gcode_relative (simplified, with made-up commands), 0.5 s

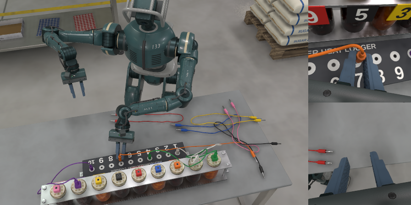R 446 -258 1045, 35 19 -92, 48 -88 0, 36. L 669 10 920, 68 6 -73, 9 -100 0, 14. Base. Camera 1258 307 2050, -63 -14 -76, -22 98 -1

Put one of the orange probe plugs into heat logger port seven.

T2 G91 G1 X2.2 Y0.9 Z-16.4 A0.0 B0.0 C0.0 S0.3
